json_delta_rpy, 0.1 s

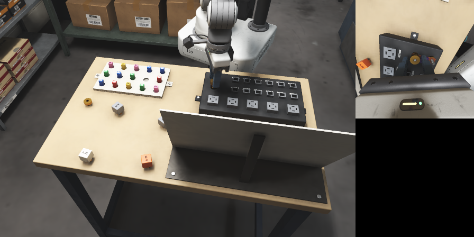R 377 168 86, -1 0 -100, -76 -65 1, 34. Base. Camera 1002 433 679, -54 -36 -76, -53 85 -2

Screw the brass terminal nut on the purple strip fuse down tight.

{"arm": {"grip": 0.00}}
